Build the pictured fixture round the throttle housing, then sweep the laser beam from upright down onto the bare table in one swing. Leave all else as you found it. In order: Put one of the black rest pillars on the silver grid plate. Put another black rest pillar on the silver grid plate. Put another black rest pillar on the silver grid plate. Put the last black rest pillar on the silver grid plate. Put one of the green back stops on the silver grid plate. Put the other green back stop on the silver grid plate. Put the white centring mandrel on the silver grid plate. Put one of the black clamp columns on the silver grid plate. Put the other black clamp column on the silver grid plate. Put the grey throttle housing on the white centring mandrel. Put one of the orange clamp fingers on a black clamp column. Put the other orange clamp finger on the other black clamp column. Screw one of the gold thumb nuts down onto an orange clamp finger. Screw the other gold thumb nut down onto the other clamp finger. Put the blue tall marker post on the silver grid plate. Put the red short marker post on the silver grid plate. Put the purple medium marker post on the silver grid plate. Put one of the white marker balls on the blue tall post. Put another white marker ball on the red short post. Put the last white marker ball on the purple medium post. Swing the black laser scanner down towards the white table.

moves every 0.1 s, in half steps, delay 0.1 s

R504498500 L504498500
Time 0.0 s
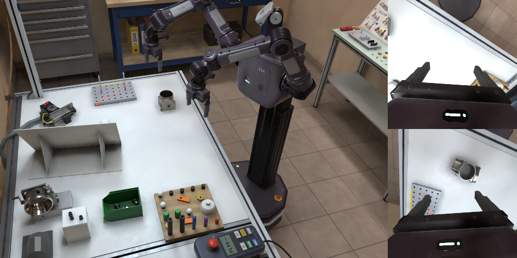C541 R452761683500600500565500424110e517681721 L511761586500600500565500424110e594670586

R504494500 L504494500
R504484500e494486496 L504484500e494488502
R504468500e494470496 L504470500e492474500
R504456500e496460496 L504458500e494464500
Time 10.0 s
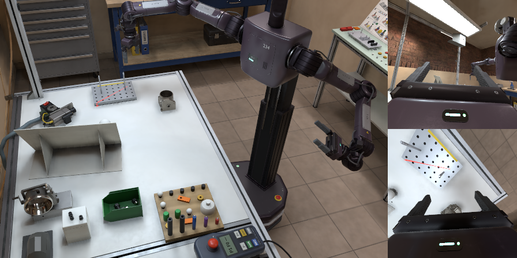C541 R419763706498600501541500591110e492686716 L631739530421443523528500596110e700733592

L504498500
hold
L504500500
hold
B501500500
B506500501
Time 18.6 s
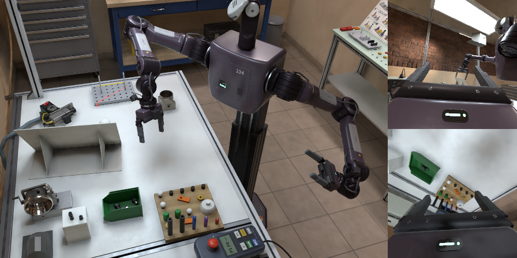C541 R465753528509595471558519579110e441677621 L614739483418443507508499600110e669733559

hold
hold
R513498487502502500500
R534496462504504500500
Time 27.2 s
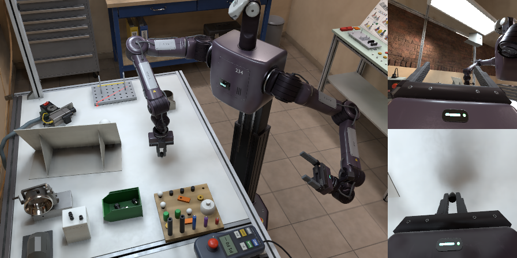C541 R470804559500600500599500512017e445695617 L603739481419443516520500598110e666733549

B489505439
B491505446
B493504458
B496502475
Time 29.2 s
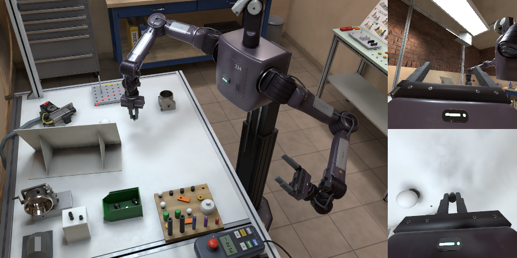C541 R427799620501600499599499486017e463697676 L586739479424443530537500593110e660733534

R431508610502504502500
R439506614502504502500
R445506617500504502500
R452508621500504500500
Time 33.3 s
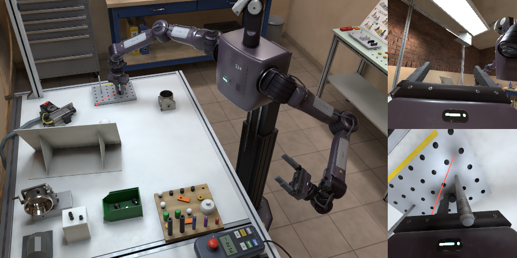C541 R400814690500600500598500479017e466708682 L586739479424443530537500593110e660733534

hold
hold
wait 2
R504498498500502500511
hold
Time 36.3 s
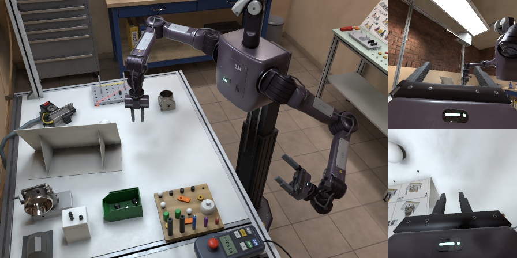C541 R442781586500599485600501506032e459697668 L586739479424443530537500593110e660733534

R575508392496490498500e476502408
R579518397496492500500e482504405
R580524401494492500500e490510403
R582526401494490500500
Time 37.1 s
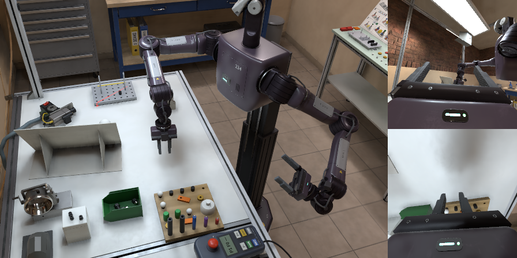C541 R481791538505598480598500521032e456703620 L586739478424443530537500593110e660733534

R592524412494490500500
R592524412494492500500
R585526419494492500500
R575522429496492500500
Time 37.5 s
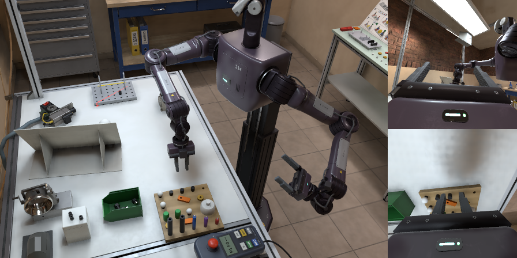C541 R501797518506597477596500527032e466708599 L586739478424443530537500593110e660733534

R551518451496494500500
R530518474
R510520493
R504520500
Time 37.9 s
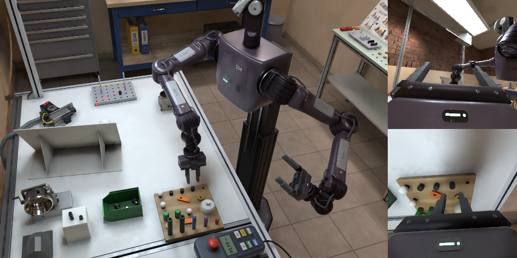C541 R508802510507597476595501530032e473712591 L586739478424443530537500593110e660733534

R502512502
hold
hold
hold
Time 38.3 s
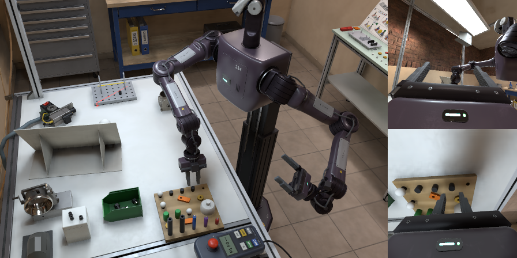C541 R509804510507597475595501530032e473713591 L586739478424443530537500593110e660733534

hold
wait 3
R498498506
hold
hold
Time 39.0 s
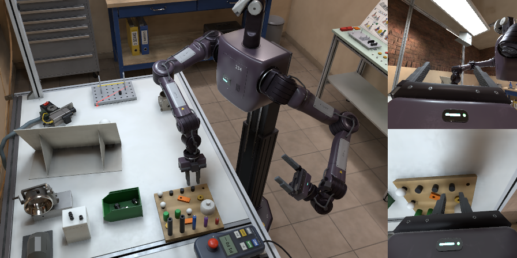C541 R508804511507597475595501530032e473713592 L586739478424443530537500593110e660733534

hold
R500520504500498498500
R500542504e508518497
R500548504e513520491
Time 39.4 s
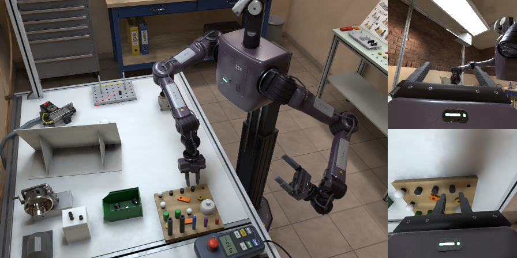C541 R508808511508597476595500531032e473715591 L586739478424443530537500593110e660733534

R500540502
R500524504
hold
R500500504
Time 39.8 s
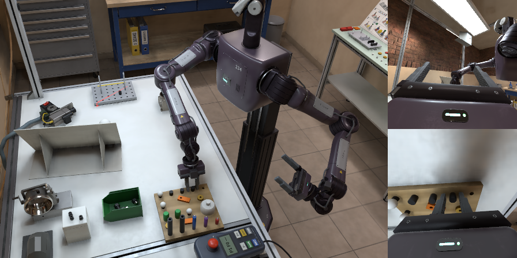C541 R508814511508597476595500531032e474718591 L586739478424443530537500593110e660733534

hold
R500498502500500500478
hold
hold
R502498504
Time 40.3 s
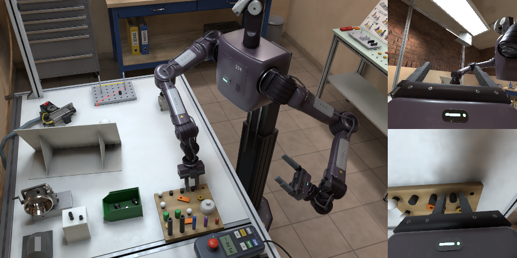C541 R508814511508597476595500531032e475718591 L586739478424443530537500593110e660733534

hold
hold
hold
hold
R500480502498500500493
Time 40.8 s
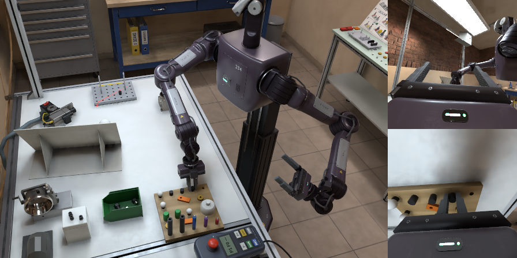C541 R508814511508597476595500531017e475718591 L586739478424443530537500593110e660733534

R498462506
R482456527500508500500
R463462554500516500500
R443476581500522500500e447482571
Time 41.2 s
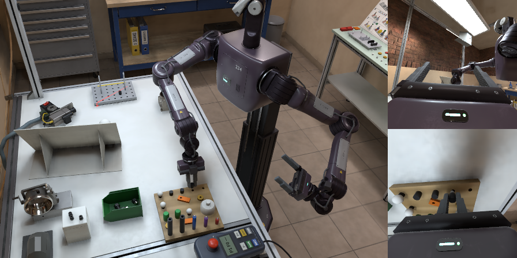C541 R506808513508597475596500528017e471715594 L586739478424443530537500593110e660733534

R430490602500528500500e446488589
R423496609500530500500e449494605
R423496609500532500500e459492608
R425498608500532500500
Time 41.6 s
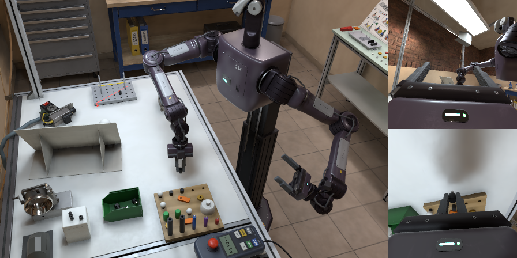C541 R492805533502596474600500509017e459712614 L585739479424443530537500593110e660733534

R425498608502530500500
R425498610502530500500
R423498609500530500500e499484616
R423500609500532500500e509484611
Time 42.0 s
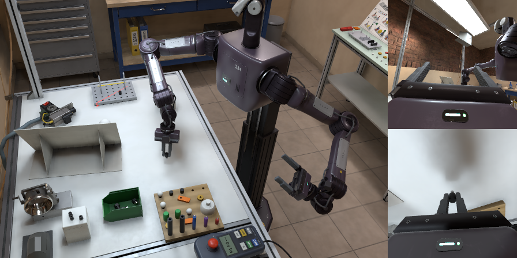C541 R472804559495597474598500482017e454710647 L586739478424443530537500593110e660733534

R423498609500532500500e519486607
R425498610500530500500e528486604
R425498610500530500500
R423498609500532500500
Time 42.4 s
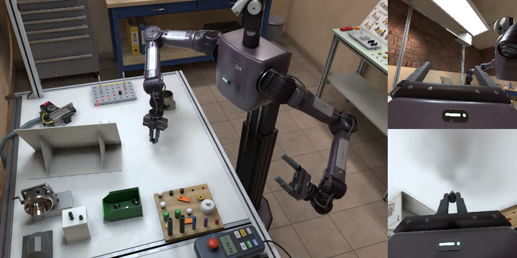C541 R455804583489596476591500459017e460707671 L586739479424443530537500593110e660733534

R423498609500532500500
R423498609500530500500
R423500609500530500500
R425500610502532500500
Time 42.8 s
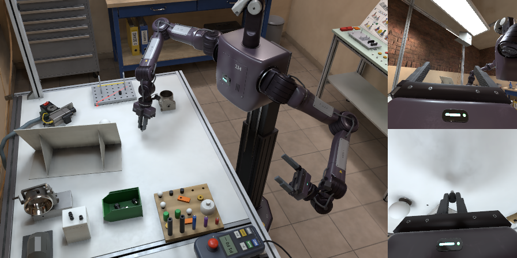C541 R438804606484596479579499439017e470705688 L586739479424443530537500593110e660733534

R425498608502532502500
R425498608500530502500
R425498610500532500500
R425498610500532500500
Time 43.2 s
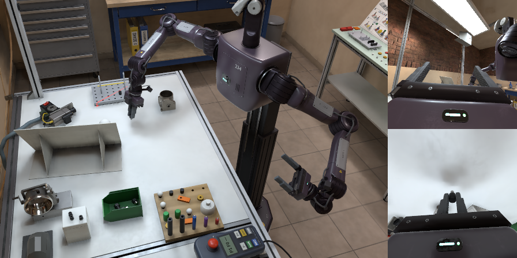C541 R421804630480597484562500422017e477704695 L585739479424443530537500593110e660733534

R425498610500530500500
R425498610500530502500
R425498608502532502500
R427498608502532500500
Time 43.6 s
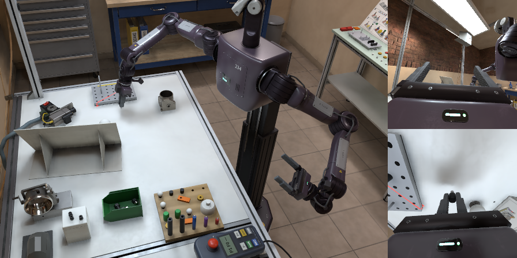C541 R406804651477596488545499411017e478704696 L585739479423443530537500593110e660733534

R427498606500530500500e473500478
R432498600500528502500e470500472
R438496588502526502500
R458502565502520500500
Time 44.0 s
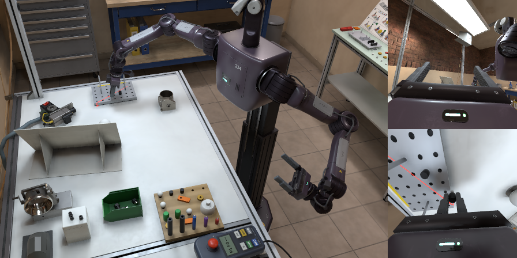C541 R388804677475597494521499402017e472705690 L585739479423443530537500593110e660733534

R476508539502512502500
R491514519
R500518508500502500500
R502512502
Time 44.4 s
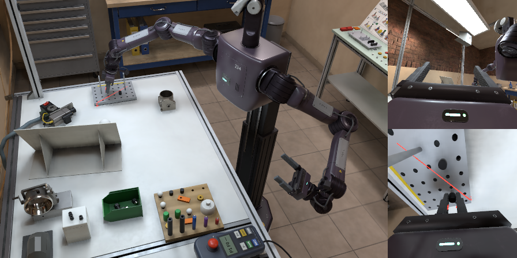C541 R383806684474596497514500401017e469707686 L585739479423443531537500593110e660733534

hold
hold
hold
hold
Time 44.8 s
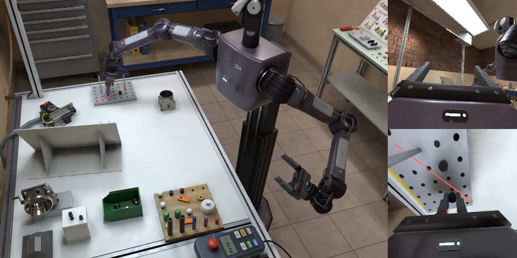C541 R383808684474597497513500401017e469708685 L585739479423443530537500593110e660733534

hold
hold
hold
hold
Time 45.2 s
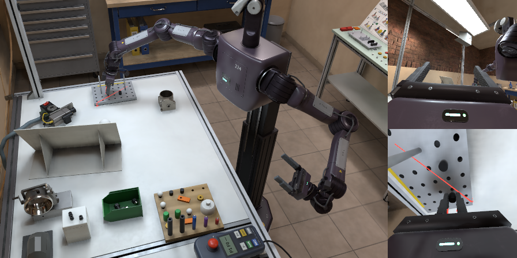C541 R383808684474597497513500401017e469708685 L585739479423443530537500593110e660733534

R504496496
hold
hold
hold
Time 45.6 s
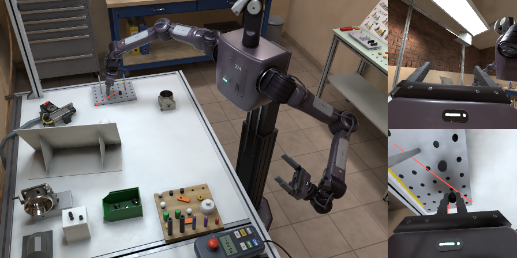C541 R383808684474597497513500401017e469708686 L585739479424443531537500593110e660733534

R504500500
R506502500
R506502500
R504506500
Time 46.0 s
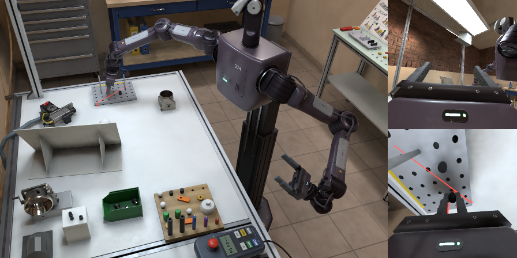C541 R383809684474597497513500401017e469708686 L585739479423443531537500593110e660733534

R502508500
R502508500
R502508500
R502498500
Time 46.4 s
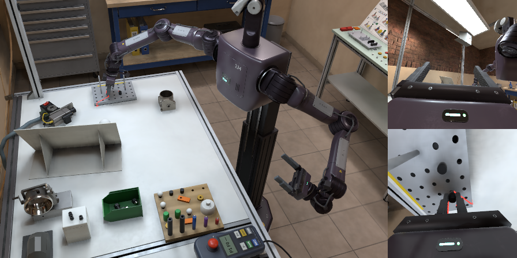C541 R383810684474596496513500401017e469708685 L586739479424443530537500593110e660733534

hold
hold
hold
hold
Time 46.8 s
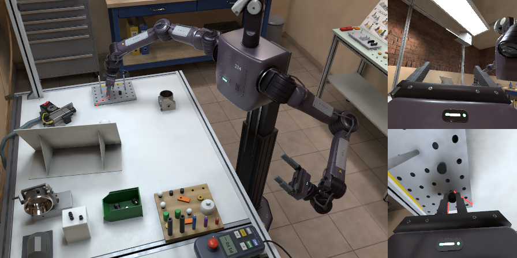C541 R383810684474597496513500401017e469708685 L585739479423443531537500593110e660733534

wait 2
R502498500
R502498498
R504498498
hold
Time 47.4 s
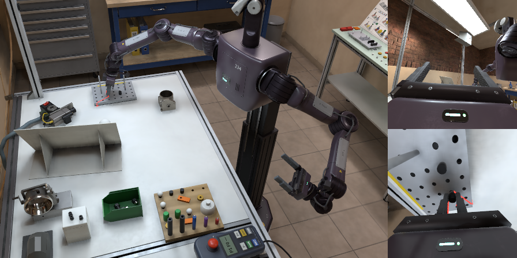C541 R383810684474597497513500401017e469708685 L585739479423443530537500593110e660733534

R504498502
hold
R504498504
R502500504
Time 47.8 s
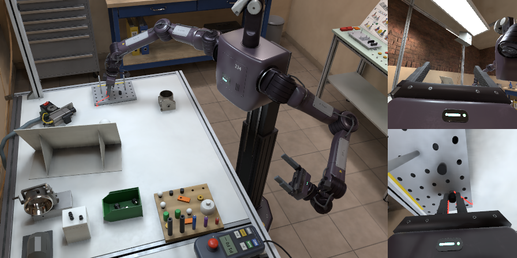C541 R384810684474597497513500401017e469708686 L585739479423443530537500593110e660733534

R500500502
hold
R498500498
hold
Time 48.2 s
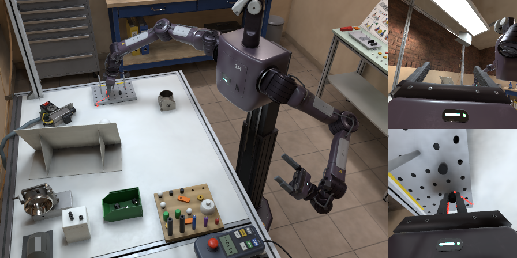C541 R383810684474597497513500401017e469709685 L585739479423443530537500593110e660733534

R502498498
hold
R504498498
hold
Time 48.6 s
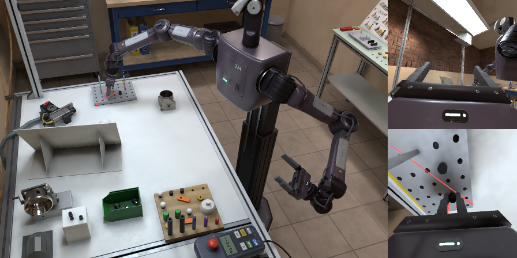C541 R383810684474596497513500401017e468709685 L585739479424443531537500593110e660733534

hold
hold
R504500498
R504504498
R504506498
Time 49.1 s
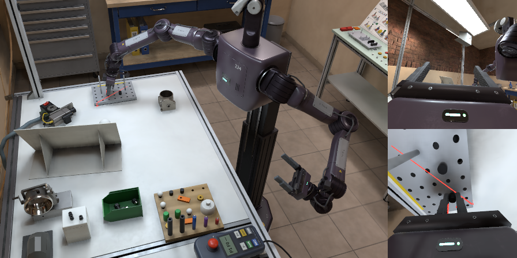C541 R383810684474596497513500401017e469709685 L585739479423443531537500593110e660733534

R504508498
R504508498
R504506498
R504506498
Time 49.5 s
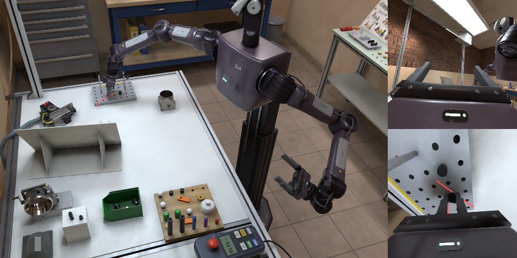C541 R383813684474596497513500401017e468710685 L585739479423443531537500593110e660733534

R504506498
R504508498
hold
R502498500500500500500
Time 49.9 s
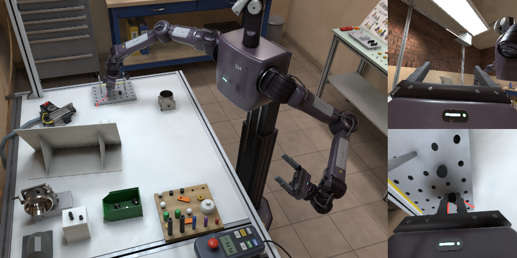C541 R383813684473596497513500401017e468710684 L586739479424443530537500593110e660733534

hold
hold
hold
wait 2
R504498498500500500511
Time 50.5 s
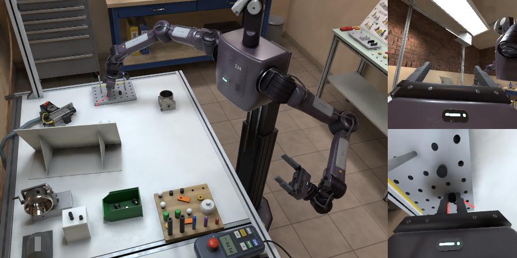C541 R383813684474596497513500401017e468710684 L585739479424443531537500593110e660733534

hold
hold
hold
hold
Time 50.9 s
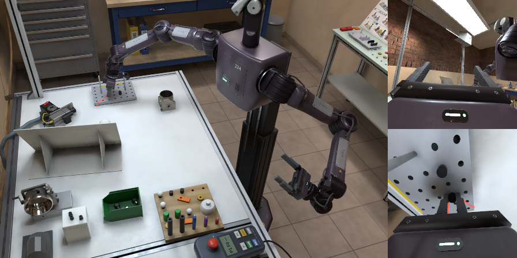C541 R383813684474596497513500401022e468710684 L585739479423443531537500593110e660733534

hold
hold
hold
R502478500
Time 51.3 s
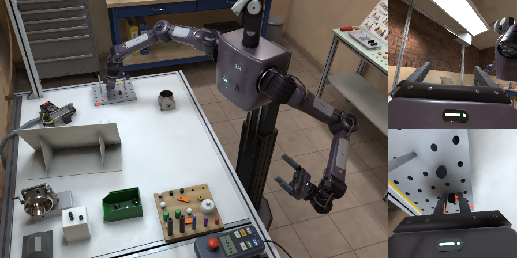C541 R383813684474596497513500401028e468710684 L585739479423443530537500593110e660733534

R506458494500498500500
R524458463500492500500
R549468427500484500500
R564480400500478500500
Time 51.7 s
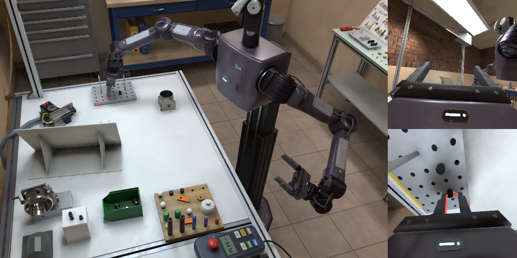C541 R387807678474596496517500402028e473706691 L585739479424443531537500593110e660733534

R571488388500474500500
R573492382500474500500
R573494384500474498500
R573494384498474498500
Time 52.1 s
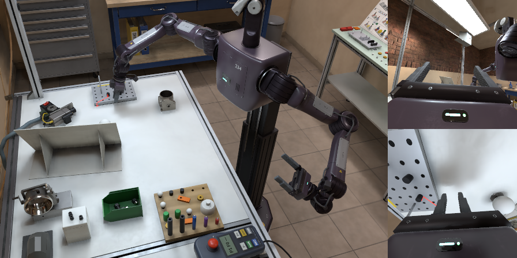C541 R400804657475596492533501406028e477705695 L586739479424443530537500593110e660733534

R573496384498474500500
R575494384500474500500
R575494384500472498500e472500474
R573494384498474498500e466500464
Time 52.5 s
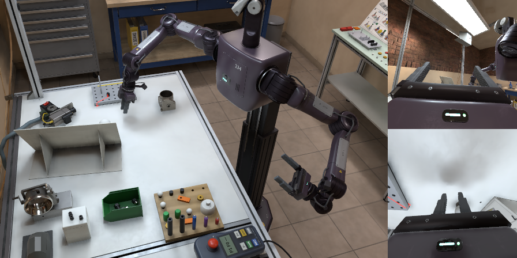C541 R418803629478597487554501416028e473705691 L585739479424443530537500593110e660733534

R573494384498474500504e463502456
R575496386500474500500
R573494386500474500500
R573496386500474500500
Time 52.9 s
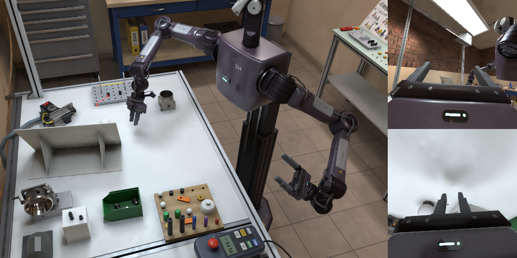C541 R434802603481597482569500428028e465706680 L585739479424443530537500593110e660733534

R575496386500474498500e455510411
R573494384500474500500e458508405
R573494386500474500500e464506396
R575496386500474500500e473510390
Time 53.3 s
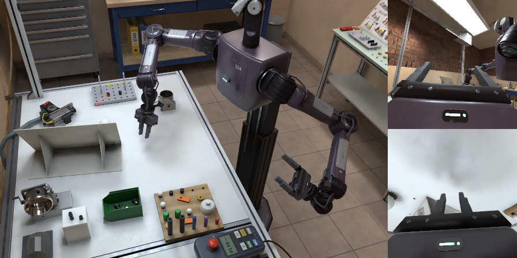C541 R451801577485597479582500443032e456708659 L585739479424443530537500593110e660733534

R573496388498474500500e485512385
R575496386498474500500e493510383
R573496388500474500500e504508378
R573496388500474500500e513508381
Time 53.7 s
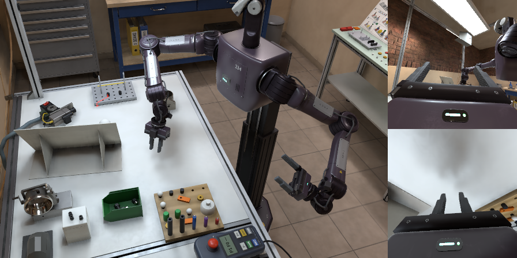C541 R465801555489597476591500458032e454710639 L586739478424443530537500593110e660733534

R573496388498474498500e525508383
R575496388498474498500e535502384
R573494390500474500500e545502387
R569494396500474502500e553504397
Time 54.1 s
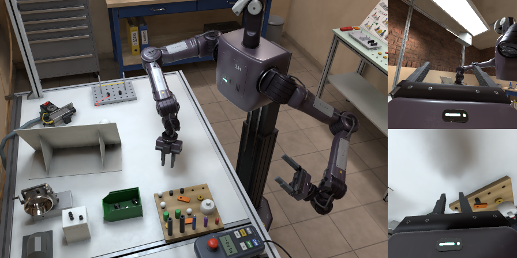C541 R483800527495597475598500480032e462712607 L586739478424443530537500593110e660733534

R562496408498478500500e556502409
R546502435498484500500
R529506460498490500500
R513514481
